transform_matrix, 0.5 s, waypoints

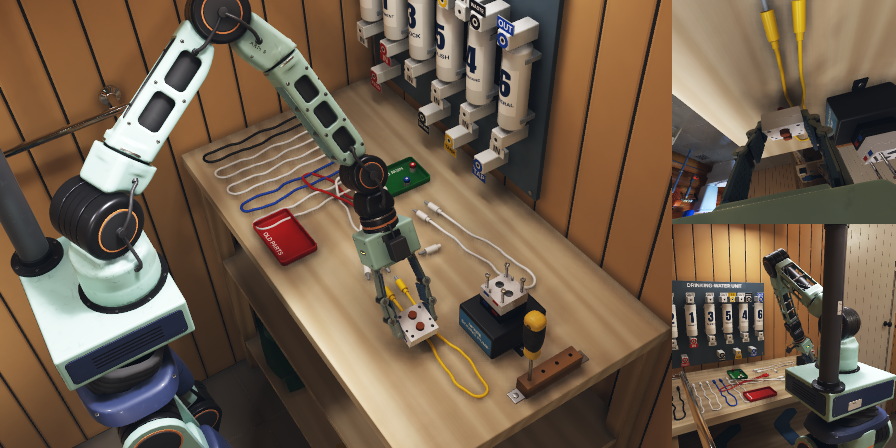R 449 -230 909, -1 -50 -86, 100 -1 -1, 57. Base. Camera -32 -977 2037, 31 64 -70, 86 -50 -9
matrix: 0.002 1.000 -0.010 0.449 0.865 -0.007 -0.502 -0.230 -0.502 -0.007 -0.865 0.909; gripper: 0.057
base: 0.000 0.000 0.000

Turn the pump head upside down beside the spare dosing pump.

matrix: 0.006 1.000 -0.009 0.501 0.709 -0.011 -0.705 -0.225 -0.705 -0.002 -0.709 0.889; gripper: 0.048
